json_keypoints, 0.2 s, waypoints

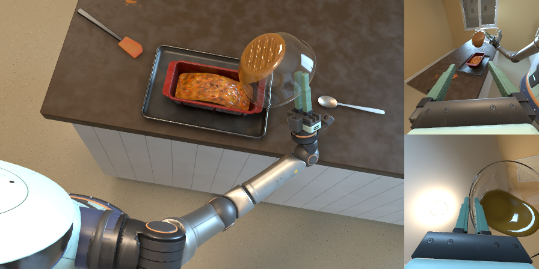R 507 -494 1172, 57 32 76, 50 60 -63, 10. L 348 201 1234, 44 -88 -16, -90 -44 -3, 80. Camera -8 -280 1995, 37 0 -93, 16 -99 6
{"right": {"points": [438.9, -532.0, 1081.5, 499.7, -503.0, 1181.9, 514.9, -484.6, 1162.8]}, "left": {"points": [295.4, 307.1, 1253.8, 302.8, 179.1, 1232.6, 392.7, 222.8, 1235.9]}}

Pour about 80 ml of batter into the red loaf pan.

{"right": {"points": [439.7, -525.7, 1091.4, 501.4, -490.5, 1188.6, 511.5, -478.9, 1175.9]}, "left": {"points": [294.5, 307.7, 1253.9, 301.9, 179.7, 1232.7, 391.8, 223.3, 1236.1]}}
